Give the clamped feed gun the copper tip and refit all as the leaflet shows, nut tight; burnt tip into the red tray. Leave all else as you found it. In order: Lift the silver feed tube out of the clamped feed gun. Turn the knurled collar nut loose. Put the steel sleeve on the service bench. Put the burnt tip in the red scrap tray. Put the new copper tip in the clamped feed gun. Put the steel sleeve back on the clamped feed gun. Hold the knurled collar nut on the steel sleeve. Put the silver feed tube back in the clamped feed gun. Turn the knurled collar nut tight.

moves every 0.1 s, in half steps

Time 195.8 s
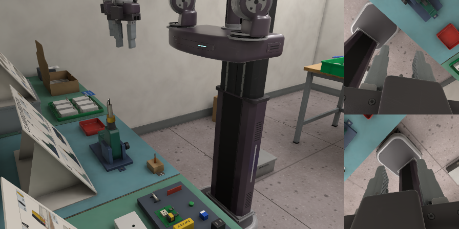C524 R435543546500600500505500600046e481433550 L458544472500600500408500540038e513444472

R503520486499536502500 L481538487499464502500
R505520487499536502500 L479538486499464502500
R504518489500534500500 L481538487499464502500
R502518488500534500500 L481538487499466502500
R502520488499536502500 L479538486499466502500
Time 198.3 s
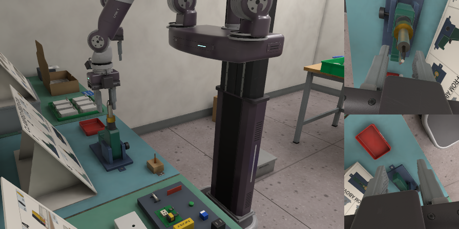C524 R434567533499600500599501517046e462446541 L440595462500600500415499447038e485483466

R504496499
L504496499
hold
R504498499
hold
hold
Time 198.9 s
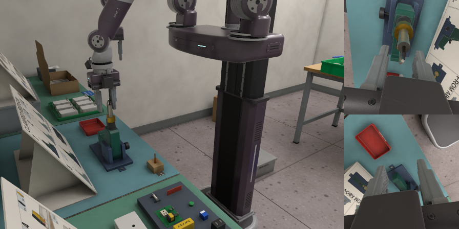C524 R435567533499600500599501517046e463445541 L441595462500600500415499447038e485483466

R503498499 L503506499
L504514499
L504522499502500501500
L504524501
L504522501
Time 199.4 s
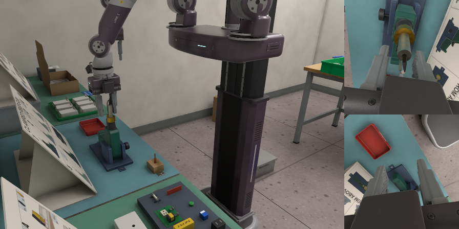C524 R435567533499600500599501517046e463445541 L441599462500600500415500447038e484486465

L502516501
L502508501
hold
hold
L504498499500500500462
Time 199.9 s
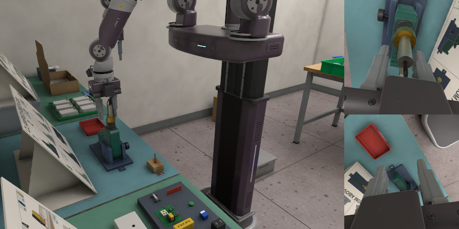C524 R435567533499600500599501517046e463445541 L441602463500600500415500447038e483488466

hold
hold
hold
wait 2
L503488499
L503478499
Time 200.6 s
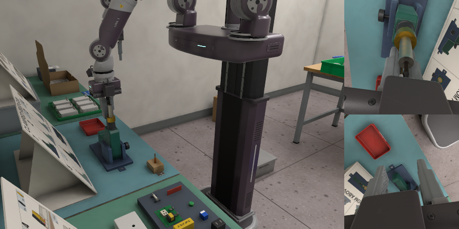C524 R435567533499600500599501517046e463445541 L441602463500600500415500447011e484488466

L504466499
L508460501
L525464508
L542464514
L561460515
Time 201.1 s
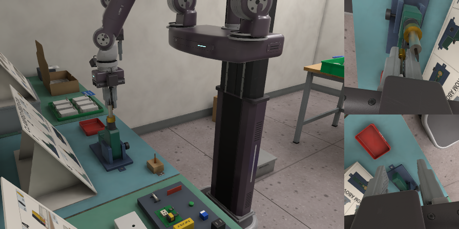C524 R435567533499600500599501517046e462445541 L445592464499600500415499447011e487478467

L576456507
L581464481
R503498497 L578476451
R505498487 L573486430
R505500472 L570490420
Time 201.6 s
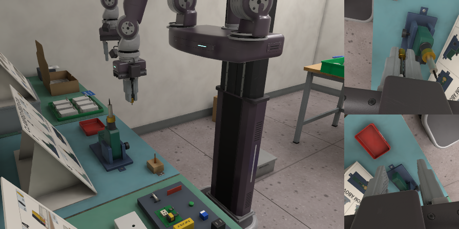C524 R435567532499600500599501517046e463445540 L465584457499600501415499447011e497465461

R506504451 L569492418
R509506431 L569492418
R513506413500500500500 L570492419
R514506403 L569492418
R515508401 L569492418
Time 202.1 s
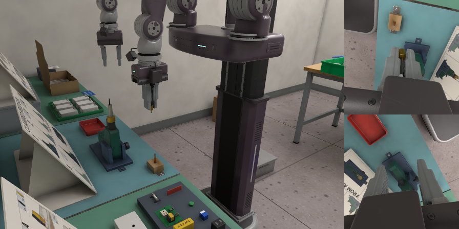C524 R437568515499600501599500517046e464448528 L480582437499600501415500447011e507460446

R514508399 L569492418
R513508401 L569492418
R513508401 L566490419
R513508401 L562490426
R514508399 L556492435498500499500
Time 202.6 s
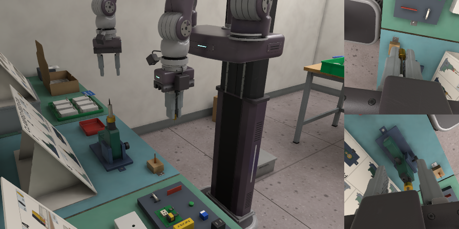C524 R440571488499600501599500517046e467455512 L497580415499600501415500447011e519458432

R513510401 L542494453
R512510403 L527496471
R510514408 L513498487
R510522421
R506540445
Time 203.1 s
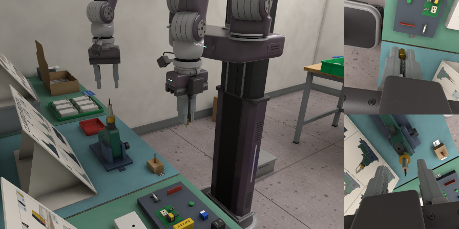C524 R444575460500600501599500517046e470465498 L505580406499600500415499447011e524458428

R504558470
R502568488
R500566500
R501550504
R501532504
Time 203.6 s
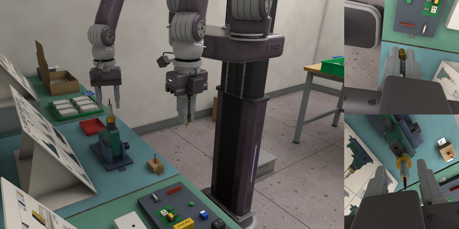C524 R445590456500600501599500517046e467478492 L505580406499600500415500447011e524458428

R499516502
hold
hold
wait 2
R501498504
R500498506 L498498506
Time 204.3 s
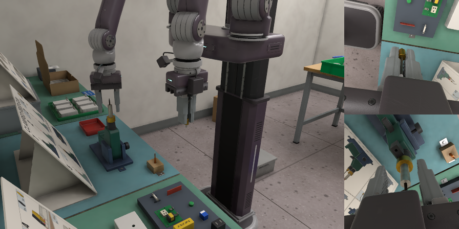C524 R445594456500600500599500517046e467480491 L505580406499600500415500447011e524458428

R500498506
L501496504
hold
hold
R502506501
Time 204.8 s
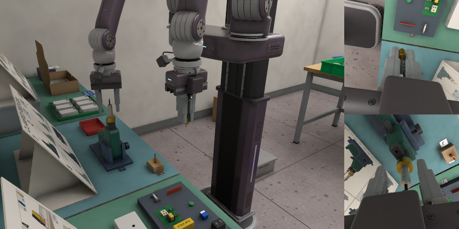C524 R444594456500600500599500517046e467480491 L505579406499600500415500447011e524458429

R503514499
R506524496
R506528494
R506524496497500501500
R505516498
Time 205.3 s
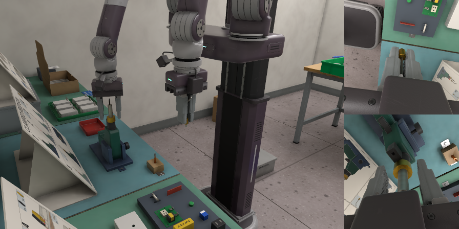C524 R445600454500600500599500517046e467485489 L505579406499600500415500447011e524458429

R504508499
hold
hold
R499498502500500500460
R499498502500500500460
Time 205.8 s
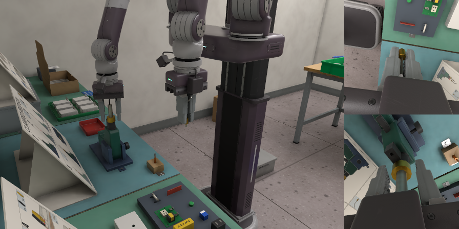C524 R446601454499600499599501517028e467486489 L505579406499600500415500447011e524458429

R501498504500500500460
R501498504500500500490
R501498504500500500490
R501498504500500500490
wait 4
R501498503500454500500
R501498503500408500500
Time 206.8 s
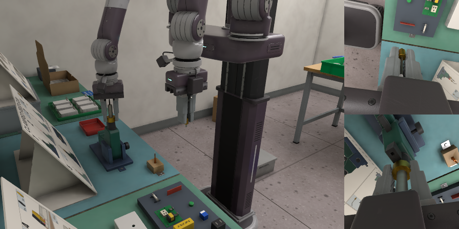C524 R446601454499600499596501530027e467486489 L505579406499600500415500447011e524458429

R501498504500390500500
R501498504500390500500
R501498504500390500500
R499498502500390500500
R499498502500390500500
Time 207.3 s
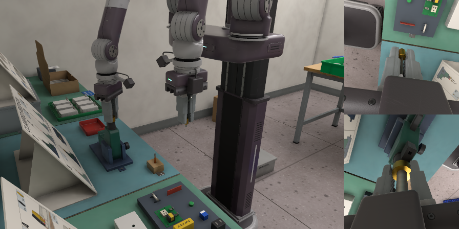C524 R446601454500600499525501597027e467486489 L505579406499600500415500447011e524458429

R499498502500390500500
R499498502500390500500
R499498502500390500500
R500498500500390500500
R500498500500392500500
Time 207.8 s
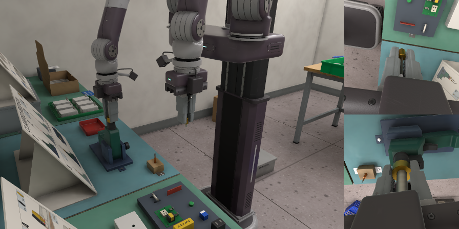C524 R446601454500600499430501571027e467486489 L505579406499600500415500447011e523458429

R500498500499390502500
R500498500499390502500
R500498500500390500500
R500498500499390502500
R503498499499390502500
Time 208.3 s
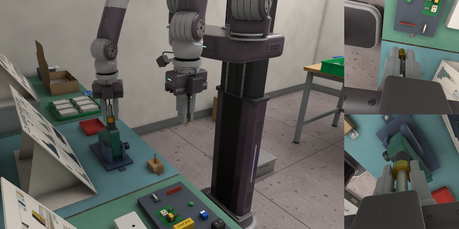C524 R446601455500600499403500477027e467486489 L505579406499600500415500447011e524458429

R503498499499390502500
R503498499499390502500
R503498499499392502500
R504498499500392500500
R504498501500390500500
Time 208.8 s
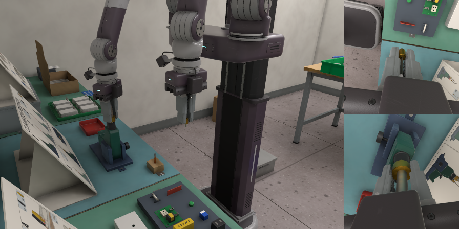C524 R445601454500600499469499405027e467486489 L505579407499600500415500447011e524458429

R504498501500390500500
R504498501500390500500
R504498501500390500500
R504498501500398500500
R503498503500436500500
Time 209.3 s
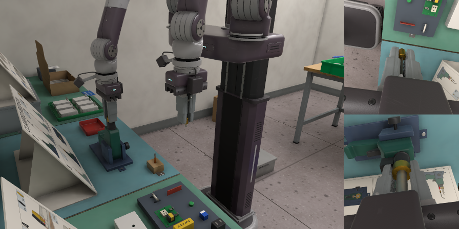C524 R445601454499600499557500418027e467486489 L505579406499600500415500447011e524458429

R503498503500476500500
hold
hold
R503498503500502500510
hold
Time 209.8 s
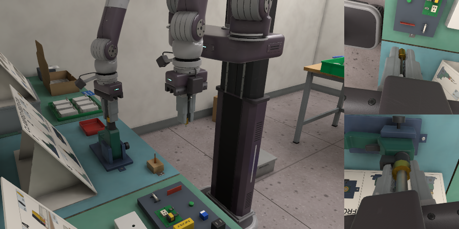C524 R446601454499600499572500430036e467486489 L505579406499600500415500447011e524458429

hold
hold
R501498503500508500500
R501498503500546500500
R501498503500588500500
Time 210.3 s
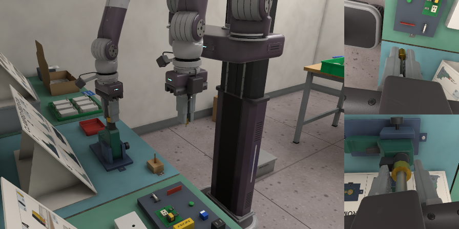C524 R446601454499600499561500421037e467486489 L505579406499600500415500447011e524458429

R501498503498608499500
R501498503498612499500
R499500502500612500500
R499498502500612500500
R501498503500612500500
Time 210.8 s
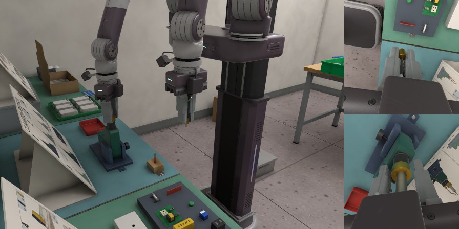C524 R446601454500600499463499407037e467486489 L505579406499600500415500447011e524458429

R501498504500612500500
R501498503500612500500
R501498503500612500500
R501498503500612500500
R501498503500612500500
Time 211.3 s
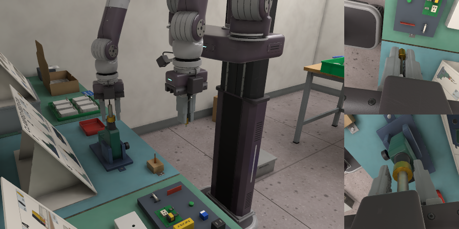C524 R446601454499600499401499485037e467486489 L505579406499600500415500447011e524458429

R501498503500612500500
R501498503498612499500
R499498502498610499500
R499498504500612500500
R501498504500612500500
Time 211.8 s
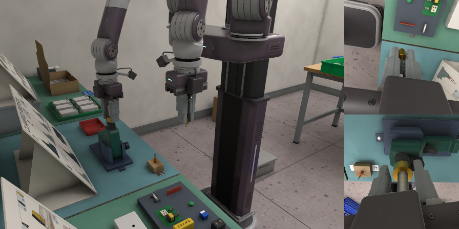C524 R446601454500600499438500578037e467486490 L505579406499600500415500447011e524458429

R501498503500612500500
R501498503498612499500
R501500503498612499500
R501498503500612500500
R501498503500610500500
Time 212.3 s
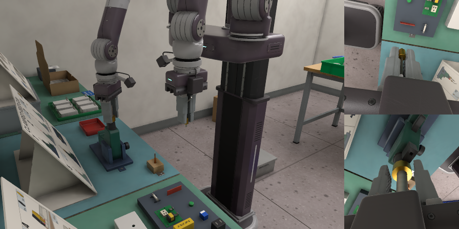C524 R446601454500600499537501593037e467487490 L505579406499600500415500447011e524458429

R501498503499612502500
R499498502499612502500
R499498502498612499500
R501498503498604499500
R501498503500566500500
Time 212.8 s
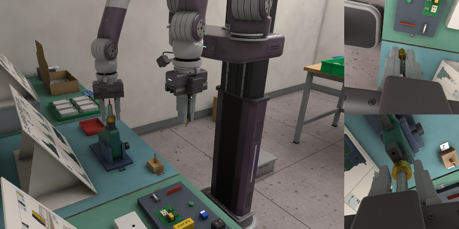C524 R446601454500600499599501517037e467487490 L505579406499600500415500447011e524458429

R501498503500524500500
hold
R501498503500500500464
hold
hold
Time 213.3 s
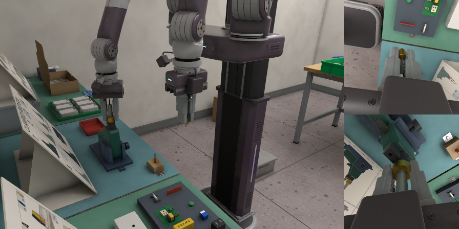C524 R446601454500600499600500506027e467487490 L505579406499600500415500447011e524458429

hold
R501500504500492500500
R501500504500452500500
R501498504500410500500
R501498504500392500500
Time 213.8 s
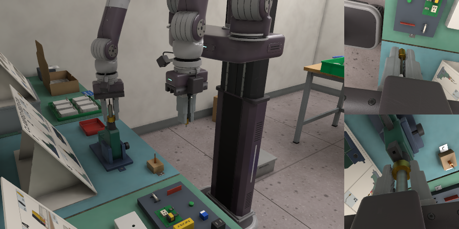C524 R446601454500600499595501530027e467487490 L505579406499600500415500447011e524458429

R501498504500390500500
R501498504500388500500
R501498503500388500500
R499498502500388500500
R499498502500388500500
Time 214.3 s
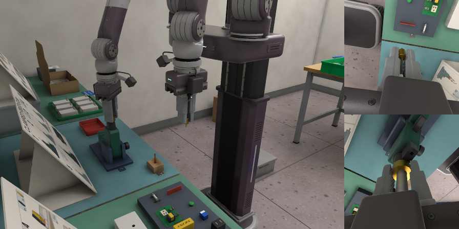C524 R446600454500600499523501597027e467486490 L505579406499600500415500447011e524458429

R499498502500388500500
R499498502500388500500
R499498502499388502500
R500498500499388502500
R500498500500388500500
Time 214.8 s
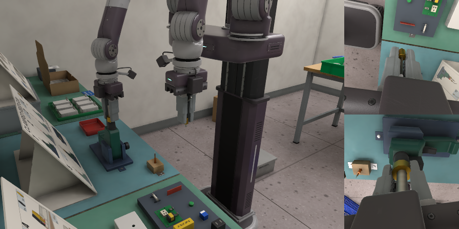C524 R446600455500600499420501561027e467486490 L505579406499600500415500447011e523458429

R500498500500388500500
R500498500499388502500e498498493 Le502500501
R501498498499388502500
R503498499499388502500
R503498499499390502500
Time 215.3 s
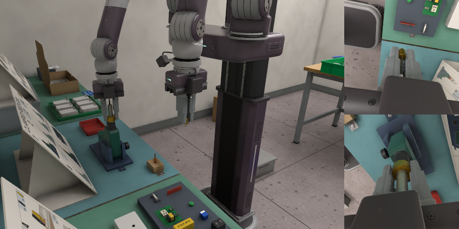C524 R446600455500600499404500471027e467486490 L505579407499600500415500447011e524458429

R503498499500390500500
R503498499500388500500
R504498499500388500500
R504498499500388500500
R504498501500386500500
